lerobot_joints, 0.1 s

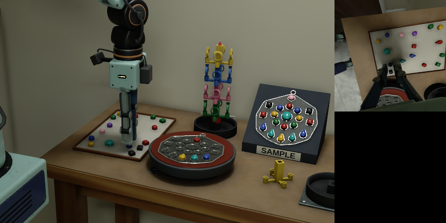R joints -14 43 -28 104 29 40 53, 514 -66 40, 0 0 -100, 99 11 0, 21. Torso joints 411. Base. Camera -563 -524 575, 88 30 -38, 33 -94 2
{"j1.pos": -13.6, "j2.pos": 42.9, "j3.pos": -27.7, "j4.pos": 104.3, "j5.pos": 29.2, "j6.pos": 40.2, "j7.pos": 52.9, "grip.pos": 15, "t1.pos": 411.0, "forward.pos": 0.0, "left.pos": 0.0, "turn_left.pos": 0.0}

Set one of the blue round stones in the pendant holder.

{"j1.pos": -13.5, "j2.pos": 43.2, "j3.pos": -27.5, "j4.pos": 104.3, "j5.pos": 29.4, "j6.pos": 39.9, "j7.pos": 52.7, "grip.pos": 15, "t1.pos": 411.0, "forward.pos": 0.0, "left.pos": 0.1, "turn_left.pos": 0.0}
